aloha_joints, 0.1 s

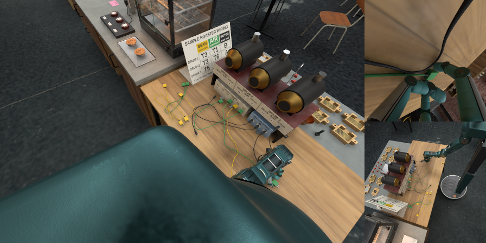R joints -3 28 49 3 -78 82, 537 -56 7, 11 -59 -80, 15 -78 60, 42, tips 0 29 106, 25 15 153, -26 15 153. Torso joints 835. Base. Head 61 60. Camera 63 58 852, 24 43 -87, 87 -49 0
[-0.057, 0.497, 0.853, 0.052, -1.354, 1.430, 0.29, 0.000, 0.029, 0.106, 0.025, 0.015, 0.153, -0.026, 0.015, 0.153, 0.835, 0.000, 0.000, 0.000, 1.059, 1.052]

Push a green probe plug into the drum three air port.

[-0.059, 0.494, 0.855, 0.040, -1.349, 1.444, 0.28, 0.000, 0.029, 0.106, 0.025, 0.015, 0.153, -0.025, 0.015, 0.153, 0.835, 0.000, 0.000, 0.000, 1.059, 1.052]
